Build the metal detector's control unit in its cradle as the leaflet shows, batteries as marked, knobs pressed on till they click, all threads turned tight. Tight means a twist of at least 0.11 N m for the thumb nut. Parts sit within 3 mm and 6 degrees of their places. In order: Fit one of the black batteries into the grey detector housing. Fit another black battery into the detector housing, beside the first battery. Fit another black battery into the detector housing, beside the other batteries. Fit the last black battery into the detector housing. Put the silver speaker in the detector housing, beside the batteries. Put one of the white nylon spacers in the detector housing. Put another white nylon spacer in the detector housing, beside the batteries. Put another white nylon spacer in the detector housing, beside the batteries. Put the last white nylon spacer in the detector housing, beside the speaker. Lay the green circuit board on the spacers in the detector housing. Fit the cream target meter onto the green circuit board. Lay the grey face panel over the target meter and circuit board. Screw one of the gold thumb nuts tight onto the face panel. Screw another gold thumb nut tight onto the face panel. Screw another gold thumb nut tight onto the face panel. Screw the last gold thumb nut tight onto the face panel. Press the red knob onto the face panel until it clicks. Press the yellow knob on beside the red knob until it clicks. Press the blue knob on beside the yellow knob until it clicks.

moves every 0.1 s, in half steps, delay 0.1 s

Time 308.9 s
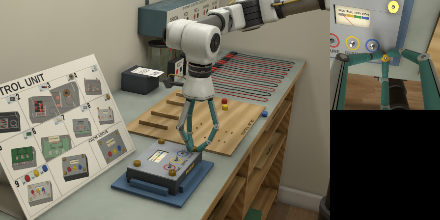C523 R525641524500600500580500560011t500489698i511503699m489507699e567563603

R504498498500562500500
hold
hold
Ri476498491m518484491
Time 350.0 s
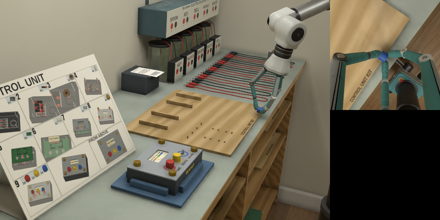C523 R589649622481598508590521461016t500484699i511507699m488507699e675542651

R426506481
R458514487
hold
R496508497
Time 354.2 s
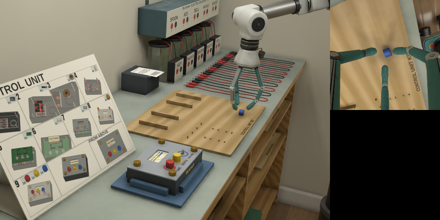C523 R572646620498600501522501402040t500473699i523513700m477513699e652553654

R497496499499518498500
hold
hold
hold
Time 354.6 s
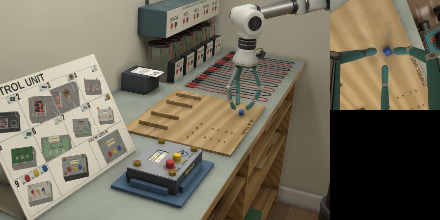C523 R571646620500600500511500401040t500473699i523513700m477513699e651553654

hold
R501512497500502500500
R502524499500504500500
R496524502
R490514503
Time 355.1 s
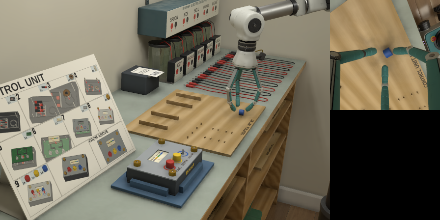C523 R571648620500600500510500400040t500473699i523513700m477513699e651554654

R487502502
R487494502
R486490503
R485488505
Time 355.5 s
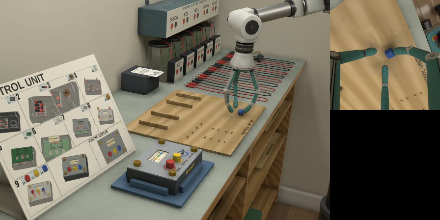C523 R569649621500600500509500400040t500473699i523513700m477513699e649555653

R485490505
R485492505
R485492505
R487494504
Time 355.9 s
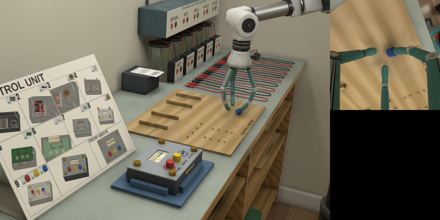C523 R567648622500600500509500400040t500473699i523513700m477513699e648555653

R490494503
hold
hold
hold
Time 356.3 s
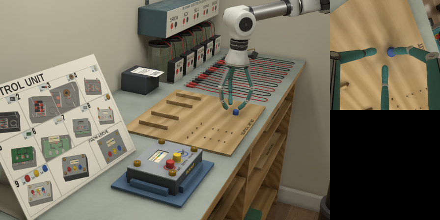C523 R565647623500600500509500400040t500473699i523513700m477513699e646555653

R511498490500494500500t500502500i497499500m502499500
R521500483502490499500t500501500i497498499
R522514482502490499500t500505499i492495498m508496498
R518526487500492500500t500499500i500499500m501500500
R509526491t500503499i496498499m504498499
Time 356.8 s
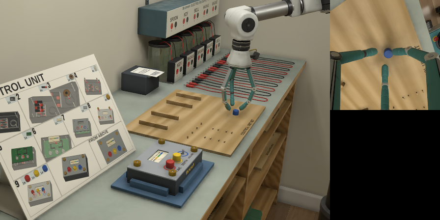C523 R568648621500600500514500401030t500477699i517510698m482511698e648556653

Rt500500501i503502501m498501501
Rt500501500i498499500m502498500
Rt500505499i492496498m508495498
Rt500503501i497498501m503498501
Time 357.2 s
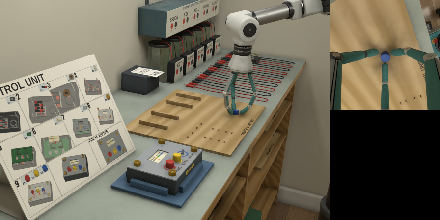C523 R568651621500600500515500401031t500477699i518510699m481511699e648556653

Rt500502501i498499501m502499501
Rt500502501i499499502m501499502
Rt500505500i496498500m504498500
Rt500505500i496498500m504498500
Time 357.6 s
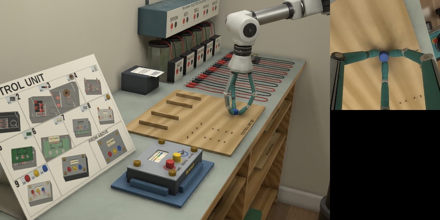C523 R568652621500600500515500401021t500481699i513508699m486508700e648556653

Rt500501499i498499499m502499499
Rt500505498i493495497m508495497
Rt500509497i487492495m513492495
Rt500511496i486492494m514491494
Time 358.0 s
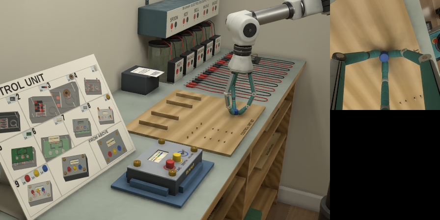C523 R568651621500600500515500401017t500483699i512507699m488507700e648556653

hold
Rt500510497m514492495
Rm514493495
hold
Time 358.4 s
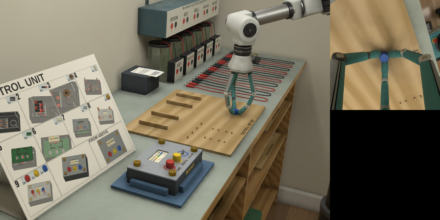C523 R568651621500600500515500401015t500484699i511507699m488506699e648556653

hold
R498472492
R492448479
R472434445
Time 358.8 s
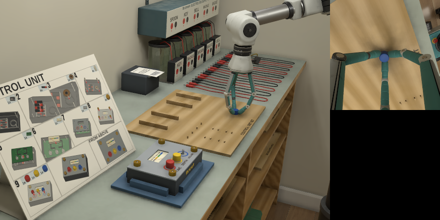C523 R568651621500600500515500401015t500484699i511507699m488506699e648556653

R453434405e426508495
R435444374e390518486
R428452360
R426458352
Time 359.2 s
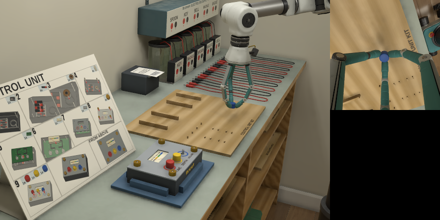C523 R562641609500600500515500401015t500484699i511507699m488506699e638557653

R427462349
R427468349
R425472350
R425476350e360518422
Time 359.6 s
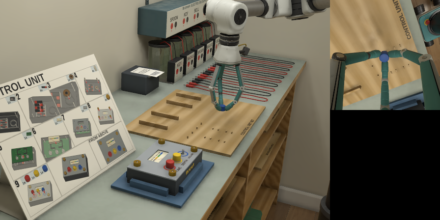C523 R550635585500600500515500401015t500484699i511507699m488506699e614562645

R424480348
R424482348
R426488347
R425490345
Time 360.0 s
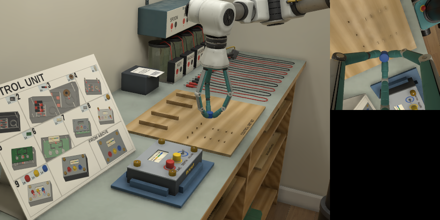C523 R537632561501600500515500401015t500484699i511507699m488506699e591565631

R425494345
R426498347
R428502352
R440502376
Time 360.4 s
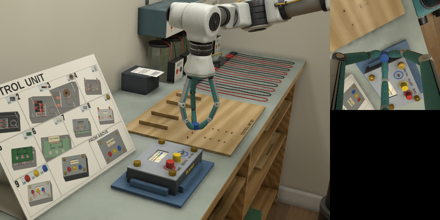C523 R523631534501600500515500401015t500484699i511507699m488506699e569566605

R454502404
R473500442
hold
Ri487491494m515493494
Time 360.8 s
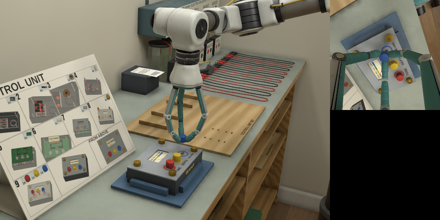C523 R516632520501600500515500401015t500484699i511507699m488506699e564566594

hold
hold
R507516496
R513532498
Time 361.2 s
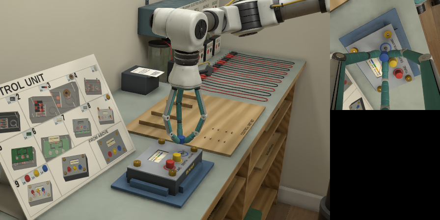C523 R516632519500600500515500401015t500484699i512506699m489507699e563566594

R513532498
hold
Ri486492495m513493495
hold
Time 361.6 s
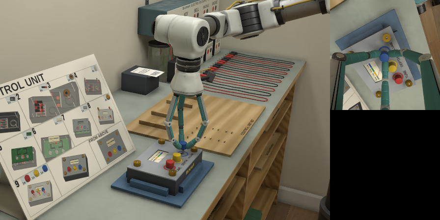C523 R517636519500600500515500401015t500484699i512506699m489507699e564568594

hold
R501500497
R501504497
R501508497
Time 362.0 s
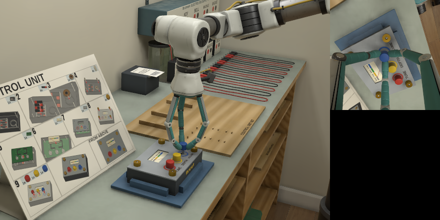C523 R517636519500600500515500401015t500484699i512506699m489507699e564568594

R501510497i485492494m513492495
R501510497
R501510497
R501510497
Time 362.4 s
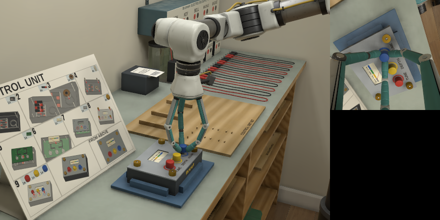C523 R517638519500600500515500401015t500484699i512507699m489506699e565569594

R501508497
hold
hold
hold
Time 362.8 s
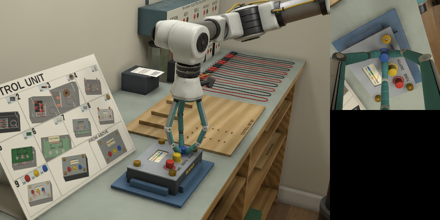C523 R517639519500600500515500401015t500484699i512507699m489506699e565570594

hold
Rt500507498i489494496m510495496
Rt500502499i496498499m503498499
Rt500499500i501500500m499500500
R501498497t500499500i501501500m499501500
Rt500498500i502501500m499501500
Rt500498500m498501500
hold
Ri503502500m497502500
Rt500501500m497502500
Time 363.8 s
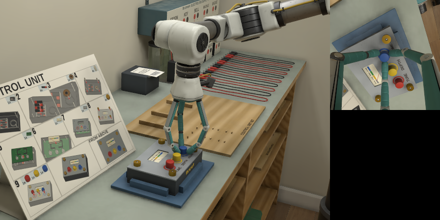C523 R517639519500600500515500401022t500480699i514508699m486508699e565570594

Rt500500501
R502494499
R502484499
R500474500
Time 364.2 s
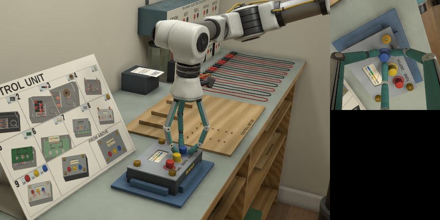C523 R517639519500600500515500401026t500480700i517510699m483510699e565570594

R500474500
R500478500
hold
hold
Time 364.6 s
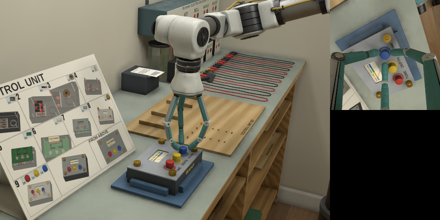C523 R517636519500600500515500401027t500480700i517510699m483510699e565568594

hold
Rt500504500i498499500m502499500
Rt500506500i496498500m504498500
Rt500506500i496498500
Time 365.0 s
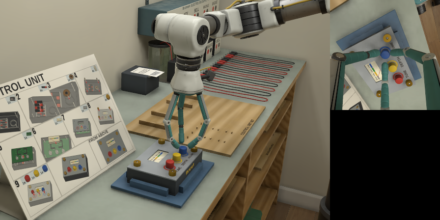C523 R517635519500600500515500401021t500484700i515509699m485509699e564568595

Rt500506500i496498500m504498500
Rt500506500i496497500m504498500
Rt500506500i496497500m504498500
Rt500506500i496497500m504498500
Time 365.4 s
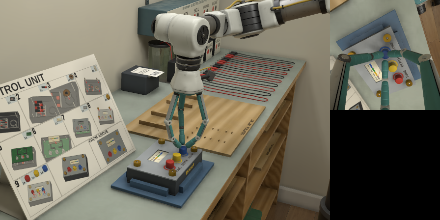C523 R517635519500600500515500401008t500492700i510505699m490506699e564568595

Rt500506500i496498500m504498500
Ri496498500m504498500
Ri495498500m504498500
Ri495497500m504497500
Rt500502499i498499499m501499499
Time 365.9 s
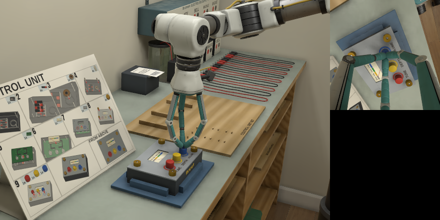C523 R517635519500600500515500401000t500496700i506504701m494504700e564568595

Rt500506497i493495496m506496497
hold
Ri493495497
hold
R501500497
R501508497
R501514497
R501520497t500505498i494496498
R501524497t500508497i491494496m509494496
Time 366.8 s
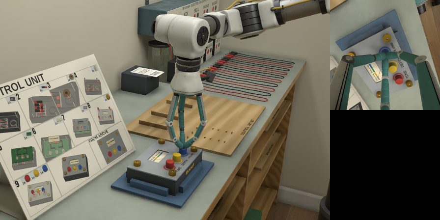C523 R517636519500600500515500401000t500496699i505504699m494504699e565568594

R502528499502500499500t500514495i483490493m516490493
R502530499t500518493i478487490m521487490
R501530497
R501530497
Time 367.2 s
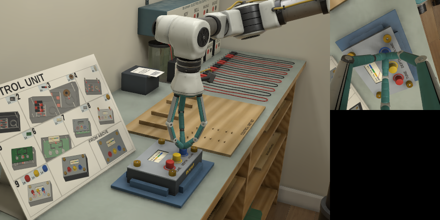C523 R517636519500600500515500401000t500497699i504504699m495504699e564568594

hold
hold
R501512497t500515494i482488492m518489492
R501492497t500505497i492494496m508494496
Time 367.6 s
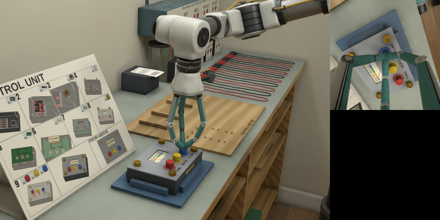C523 R517636519500600500515500401000t500497699i504504698m496504698e564568594

R497466495t500494500i503501500m497501500
R495438489t500494501i504501501m497501501
R484400472t500491501i507504501m493504501
R474380457t500487501i511506501m489506501
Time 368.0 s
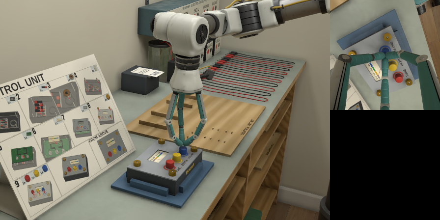C523 R516633519500600500515500401003t500492699i507504699m493504699e563566593

R469386451t500484500i514508500m486508500
R471410456t500484500i515509500m485509500
R483444470t500485500i514508500m486509500
hold
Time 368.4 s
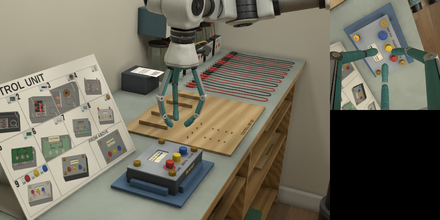C523 R511614512500600500515500401044t500471699i525514700m476514699e557555586

hold
hold
Rm499500500
hold
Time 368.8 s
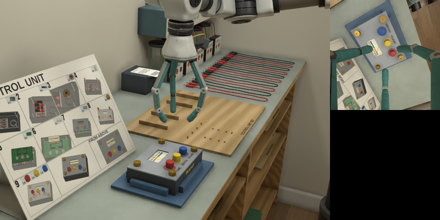C523 R511612511500600500515500401059t500464700i531518700m469518699e557555585

hold
hold
hold
hold
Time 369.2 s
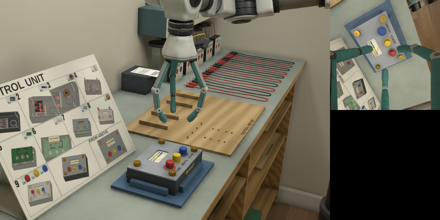C523 R511612511500600500515500401059t500464700i531518700m469518699e557555585

hold
hold
hold
hold
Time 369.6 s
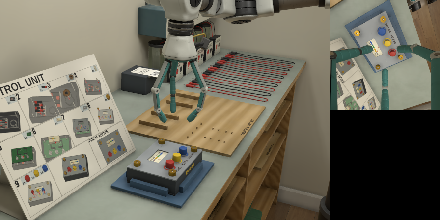C523 R511612511500600500515500401059t500464700i531518700m469518699e557555585

done
